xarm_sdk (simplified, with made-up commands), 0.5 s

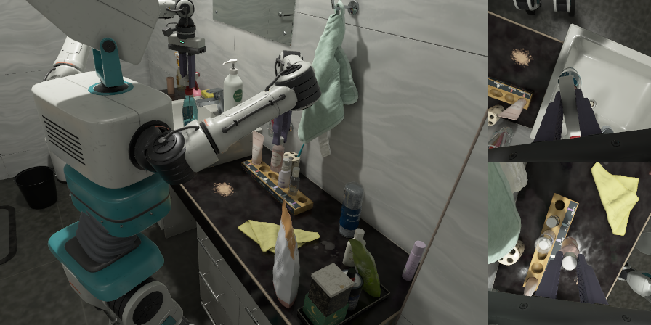R 533 -193 243, -6 0 -100, -99 10 6, 25. L 488 200 353, -1 0 -100, -19 98 0, 21. Base. Camera -342 -742 778, 67 53 -52, 64 -77 3
right.set_servo_cartesian([532.8, -192.5, 242.8, 176.4, -0.5, -95.7])
right.set_gripper_position(165)
left.set_servo_cartesian([488.4, 199.7, 353.3, 180.0, -0.4, -168.9])
left.set_gripper_position(138)
base.move(0.0, 0.0, 0.0)

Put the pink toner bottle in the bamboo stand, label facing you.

right.set_servo_cartesian([600.6, -100.8, 206.4, 178.9, -0.6, -117.1])
right.set_gripper_position(140)
left.set_servo_cartesian([488.3, 199.6, 354.0, 180.0, -0.4, -168.9])
left.set_gripper_position(111)
base.move(-0.2, 0.0, 0.0)
